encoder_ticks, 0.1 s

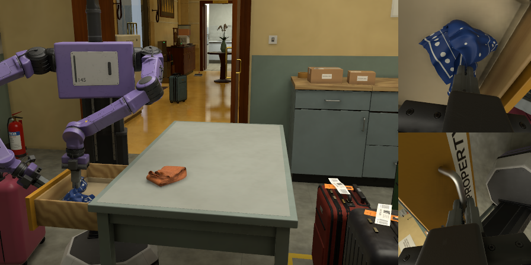R joints 57 63 60 95 -9 -33 -22, 320 -194 49, -1 77 -63, -20 -62 -76, 10. L joints 72 2 67 78 -83 -72 94, 409 -72 95, -1 -6 -100, -14 -99 6, 2. Torso joints 797. Base. Camera 1878 194 682, -96 15 -26, 15 99 0
2701,2762,2736,3134,1943,1673,1796,10,2870,2072,2810,2932,1103,1234,3114,2,797,0,0,2048

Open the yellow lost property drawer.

2703,2761,2726,3129,1936,1674,1803,0,2851,2087,2800,2891,1100,1245,2938,0,796,0,0,2048
